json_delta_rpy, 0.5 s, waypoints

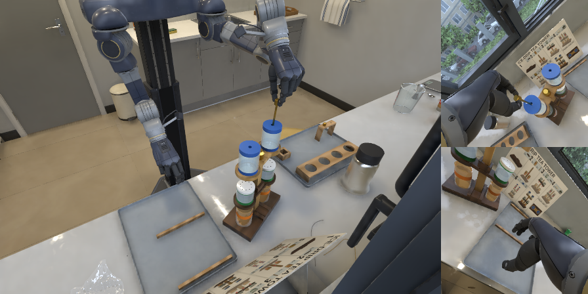R 464 -201 162, 0 0 -100, 100 2 0, 72, tips 15 3 124, 24 90 125, 7 90 125, -10 40 66, -22 39 59. L 651 78 459, 0 0 -100, -98 17 0, 4, tips 16 -33 124, 16 -59 126, 7 -45 63, -10 -42 56, -22 -42 51. Base. Camera 1078 -390 800, -65 41 -64, 55 84 -1

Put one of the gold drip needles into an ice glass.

{"right": {"position": {"x": -0.1, "y": 0.0, "z": 0.0}, "thumb": {"thumb_x": 0.1, "thumb_y": -0.3, "thumb_z": 0.0}, "index": {"index_x": 0.0, "index_y": 0.2, "index_z": 0.0}, "middle": {"middle_x": 0.0, "middle_y": 0.2, "middle_z": 0.0}, "ring": {"ring_x": -0.1, "ring_y": 0.1, "ring_z": -0.8}, "little": {"little_x": 0.2, "little_y": 0.0, "little_z": 0.0}}, "left": {"position": {"x": -0.9, "y": -0.6, "z": -26.1}, "rotation": {"roll": 0.0, "pitch": -0.1, "yaw": 0.0}, "grip": 0.00, "thumb": {"thumb_x": 1.3, "thumb_y": -9.9, "thumb_z": -3.0}, "index": {"index_x": 1.3, "index_y": 10.1, "index_z": -3.2}, "middle": {"middle_x": 0.0, "middle_y": 0.0, "middle_z": -0.1}, "ring": {"ring_x": -0.2, "ring_y": -0.2, "ring_z": -0.3}, "little": {"little_x": 0.4, "little_y": 0.0, "little_z": 0.1}}}
